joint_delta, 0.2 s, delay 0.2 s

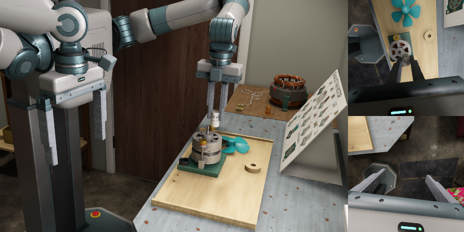R joints -24 123 31 122 -63 77 -135, 457 -376 263, 0 0 -100, 0 -100 0, 128. L joints 113 28 -107 108 -73 79 -4, 555 100 198, 0 0 -100, 98 18 0, 25. Torso joints 646. Base. Camera 994 -867 635, -48 79 -39, 84 53 4

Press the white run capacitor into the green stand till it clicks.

R499501500500500499500500 L464450523590459473409494 B500500500
